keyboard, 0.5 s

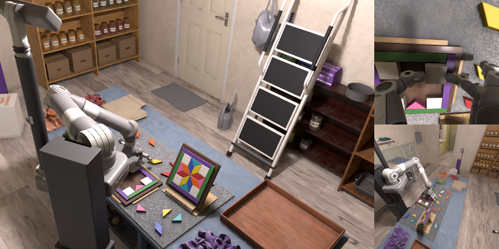R -224 1377 1542, 4 100 4, 72 -6 69, 41, tips 0 -35 158, 30 106 170, 0 29 160, -30 106 170. Base. Camera 1435, 3 57 82, 100 -6 0

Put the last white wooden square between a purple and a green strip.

> f6 w1 q1 x3 index 0 5 -2 middle 0 1 1 ring 0 5 -2
